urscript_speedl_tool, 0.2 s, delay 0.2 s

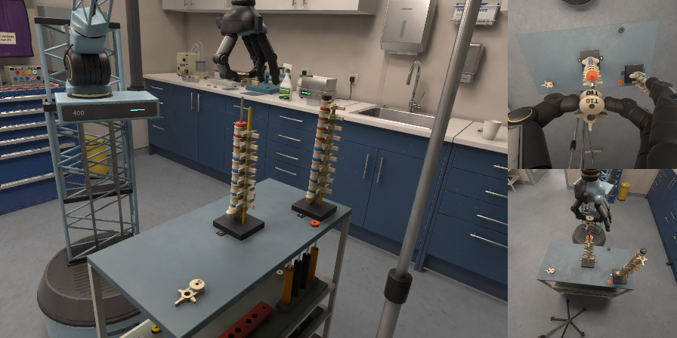R -24 108 928, 3 100 1, 75 -3 66, 34, tips 0 -30 158, 30 95 176, 0 27 160, -30 95 176. Camera 557, 2 36 93, 100 -6 0

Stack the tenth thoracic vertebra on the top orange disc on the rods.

speedl(in_tool([0.002, -0.001, 0.044, 0.00, -0.03, -0.07]), a=5)
rq_move(223)
set_thumb([0.000, 0.000, 0.000])
set_index([0.000, 0.000, 0.000])
set_middle([0.000, 0.000, 0.000])
set_ring([0.000, 0.000, 0.000])
